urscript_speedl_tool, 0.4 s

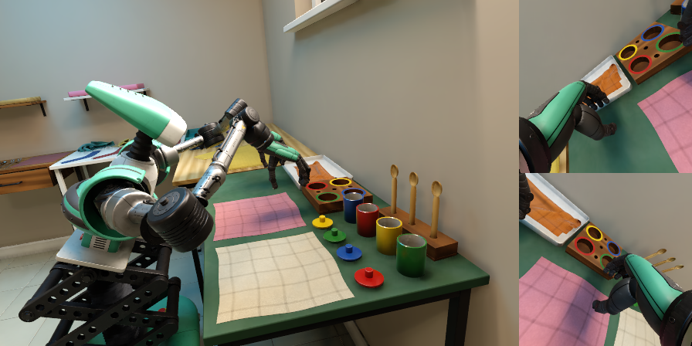R 47 314 833, 0 100 1, 99 0 16, 63, tips 15 9 125, 21 86 125, 4 87 125, -12 86 122, -28 90 109. L 16 311 1037, 1 100 0, -99 1 -16, 43, tips 15 -18 124, 21 -76 126, 4 -76 125, -13 -76 121, -28 -79 110. Base. Camera 1189, -4 31 95, 99 11 0

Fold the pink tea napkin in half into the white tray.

speedl(in_tool([-0.094, -0.109, 0.035, 0.00, 0.00, 0.00]), a=5) # right
rq_move(117) # right
set_thumb([0.000, 0.007, 0.000]) # right
set_index([0.000, -0.011, 0.000]) # right
set_middle([0.000, -0.015, 0.000]) # right
set_ring([0.000, -0.010, 0.000]) # right
set_little([0.000, -0.013, 0.000]) # right
speedl(in_tool([0.110, 0.112, 0.036, 0.00, 0.00, 0.00]), a=5) # left
rq_move(125) # left
set_thumb([0.000, 0.003, 0.000]) # left
set_index([0.000, -0.006, 0.000]) # left
set_middle([0.000, -0.005, 0.000]) # left
set_ring([0.000, -0.007, 0.000]) # left
set_little([0.000, -0.005, 0.000]) # left
set_base([0.000, 0.000, 0.000])
